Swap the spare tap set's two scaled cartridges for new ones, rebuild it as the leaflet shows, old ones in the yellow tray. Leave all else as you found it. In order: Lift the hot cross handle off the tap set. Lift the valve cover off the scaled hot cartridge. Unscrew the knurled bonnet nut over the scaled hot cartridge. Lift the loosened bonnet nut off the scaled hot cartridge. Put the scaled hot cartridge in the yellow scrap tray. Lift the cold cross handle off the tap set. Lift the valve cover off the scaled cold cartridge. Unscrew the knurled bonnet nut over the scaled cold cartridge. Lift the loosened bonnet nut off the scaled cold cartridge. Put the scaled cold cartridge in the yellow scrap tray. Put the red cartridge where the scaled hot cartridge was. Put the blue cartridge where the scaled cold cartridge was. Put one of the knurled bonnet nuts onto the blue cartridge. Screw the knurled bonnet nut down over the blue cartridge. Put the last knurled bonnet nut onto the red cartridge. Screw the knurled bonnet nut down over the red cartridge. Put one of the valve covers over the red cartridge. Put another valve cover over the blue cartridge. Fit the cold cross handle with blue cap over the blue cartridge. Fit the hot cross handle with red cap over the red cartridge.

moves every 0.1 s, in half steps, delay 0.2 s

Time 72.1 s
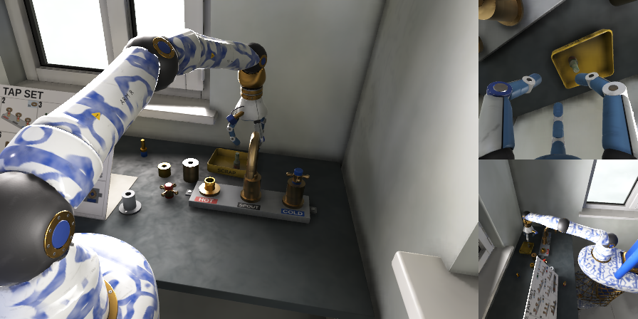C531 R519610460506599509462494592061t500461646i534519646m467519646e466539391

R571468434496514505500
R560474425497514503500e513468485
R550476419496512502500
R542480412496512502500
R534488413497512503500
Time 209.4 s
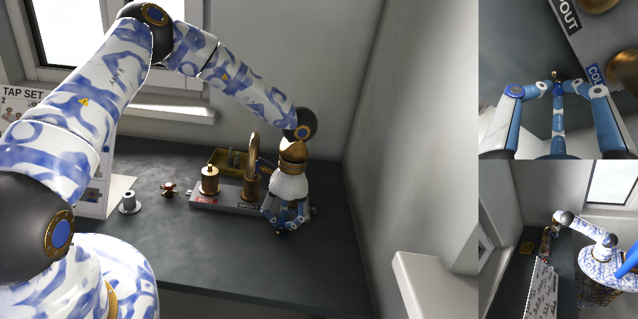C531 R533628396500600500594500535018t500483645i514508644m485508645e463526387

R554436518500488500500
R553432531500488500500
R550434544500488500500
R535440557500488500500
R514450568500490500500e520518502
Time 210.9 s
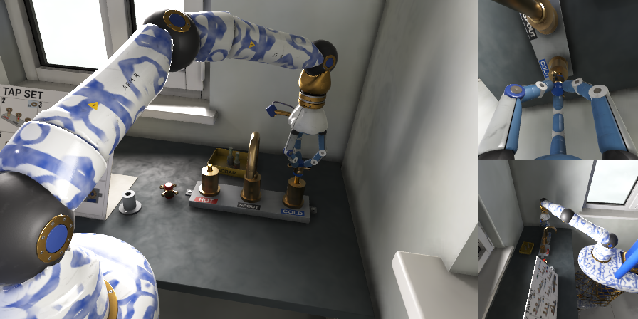C531 R544603422500600499580500559018t500482645i514508644m486508644e473529385

hold
hold
Ri492497496
hold
hold
hold
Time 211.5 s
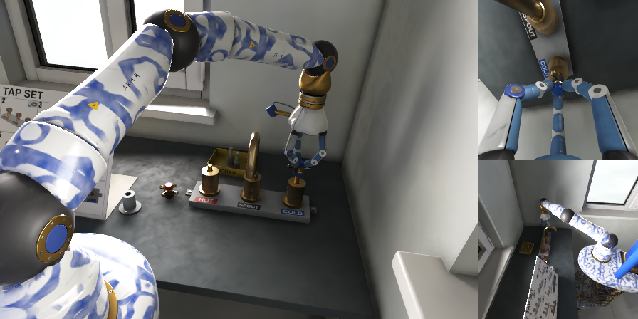C531 R544603422500600500580500559018t500482645i514508645m486508644e473529385

R501502498
R501510498t500510495i488493493m512492492
R500520500t500512494i486492492m514491491
R500524500
R500524500i486492492
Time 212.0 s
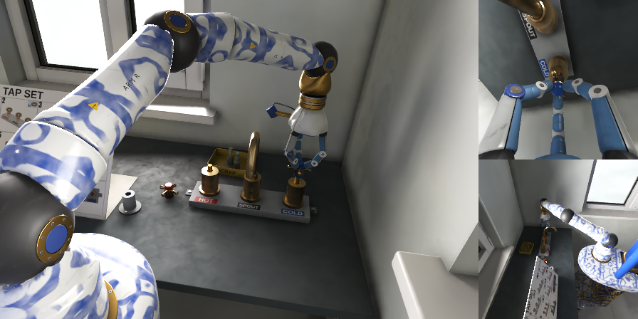C531 R544605421500600500580500559017t500483645i514508644m486508644e473530385

R502520501
R500516500
R500516500
R500522500
R500528500
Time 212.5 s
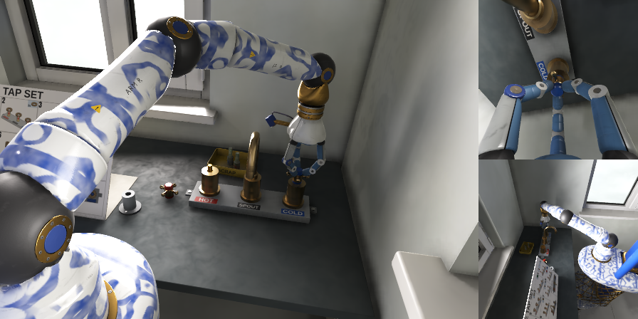C531 R544609422500600500580500559016t500483644i513508644m486507643e474531386

R500530500
R501530498
R501528498499500502500
hold
hold
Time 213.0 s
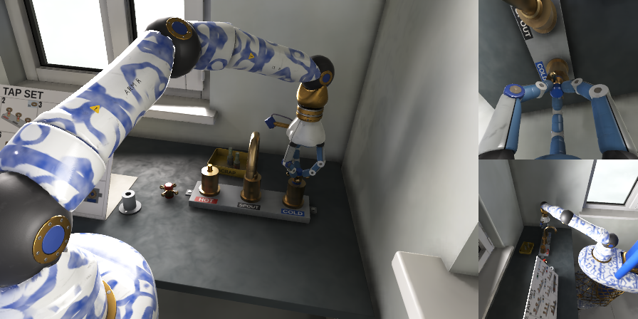C531 R544610422501600501580499560016t500482645i513506642m486506642e474531386

R500534500e501522508
R498540499
R498542499m514494495
hold
hold
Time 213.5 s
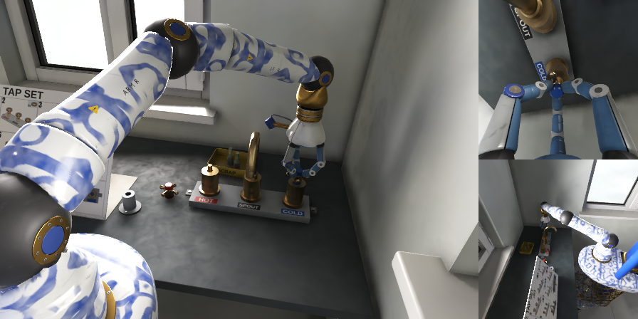C531 R544611422501600501580498560016t500482644i513507641m486506641e473532386

R501530498
R501520498t500509497i490495497m510495497
R501512498t500503499i496498499m504498499
R501504498t500499500i500500499m499500500
R501502498
Ri499500499
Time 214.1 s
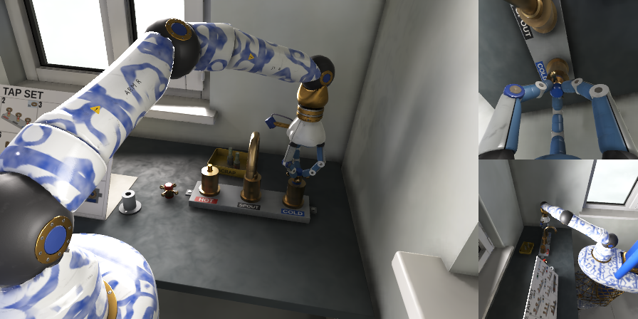C531 R545610422500600500580500560018t500481645i515507642m486507642e473532386

hold
R500498500i498499500
R500484500500504500500t500502499
R500468503500506500500t500499501i505504504m495505504
R491462519500506500500t500503499i499501501m501501501
R480466541500506500500t500507498i495498499m506498499
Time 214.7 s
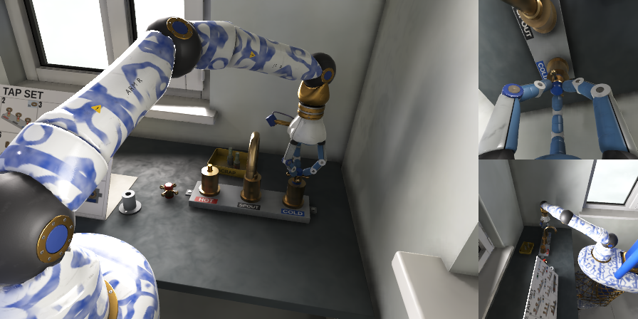C531 R545607422500600500582500558020t500480645i515508643m484507643e473531385

R463476563500508500500t500496501i503502502m497502502
R447482579500508500500
R433488580500506500500e477522517
R424496574502506501500e469520518
R415502564502506501500
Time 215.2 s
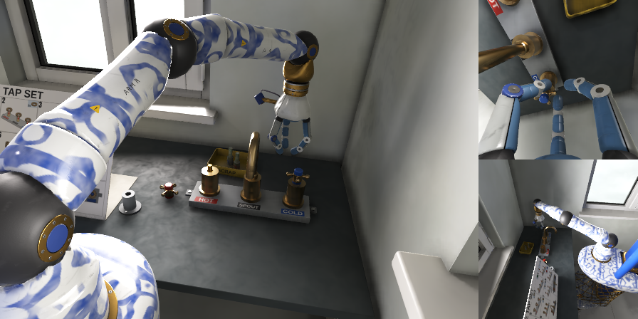C531 R533600439500600499585500552028t500477646i519511646m481511646e470534388

R407506554500508500500
R401510541500508500500
R396514528502506501500
R396518513502506501500e408484502
R395522498500506500500
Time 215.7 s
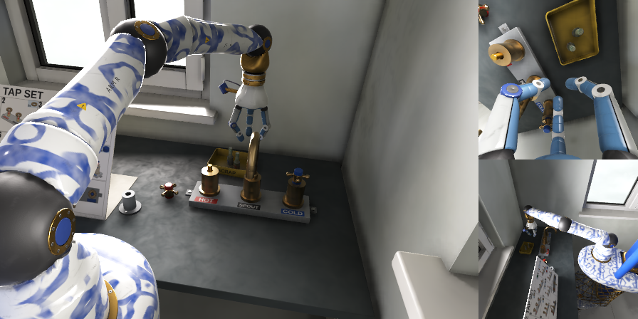C531 R504603453500600500589500546030t500476646i520511646m480511646e454533391

R397526484500508500500
R400530471500508500500
R407534461500506500500
R412536449498506499500e413480472
R421538441498506499500e419484469
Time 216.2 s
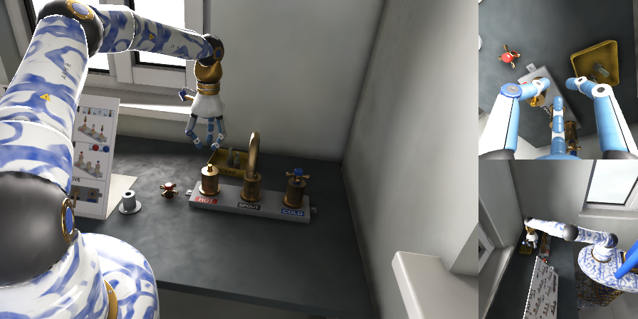C531 R479611447500600501592500540030t500476646i520511646m480511646e428526387

R429542438500506500500e434484469
R445542441499508502500e447488472
R460538449497508500500e462496480
R474532463497506500500e476500487
R487526478500506500500e487506497
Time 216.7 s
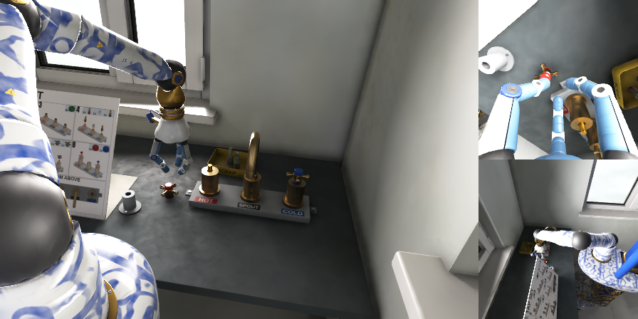C531 R460623430500600500594500533030t500476646i520511646m480511646e411523379

R495516490500504500500
hold
hold
hold
R500510500t500501500
R500522500t500503499i496498499m504498499
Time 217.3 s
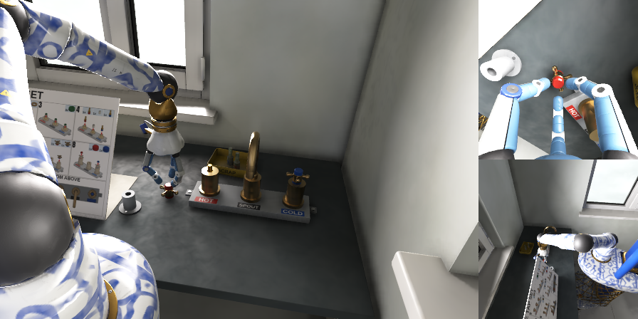C531 R459626428500600500595500531030t500476646i520511646m480511646e409523378

R500524500t500501500i499499500m501500500
R500520500i499499500m501500500
R500510500t500504499i495497498m505497498
Rt500499500i500501500m499500500
Rt500503499i496498498m504498498
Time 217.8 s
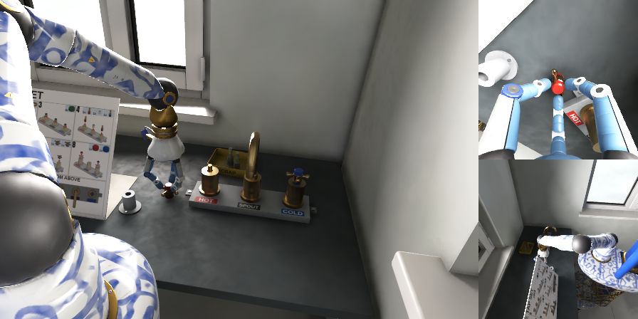C531 R459631428500600500595500531026t500478646i518510646m482510646e409526380

Rt500504499i494497498m506497498
Rt500508497i491494496m510495496
Ri491495496m509495496
hold
hold
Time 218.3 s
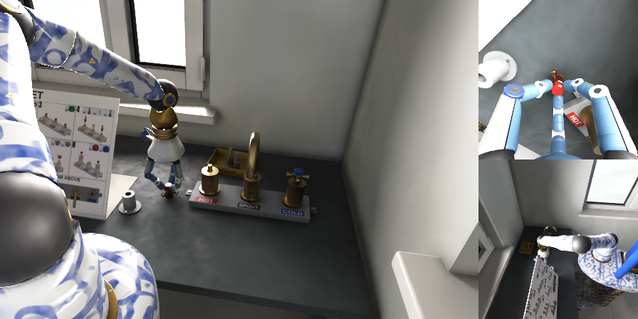C531 R459631428500600500595500531018t500482645i514508645m486508644e409526380

hold
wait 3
R497498500
hold
R500498500
hold
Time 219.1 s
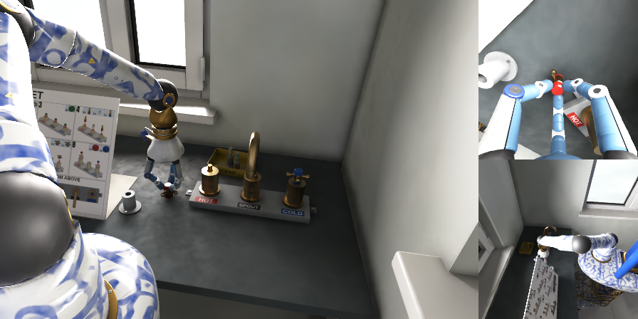C531 R459631428500600500595500531017t500482645i514508644m486508644e409526380

R500496500
R500484500500496500500
R504466501500490500500
R516446500500486500500
R528430501500484500500e516468488
R546424503499486502500e527470494
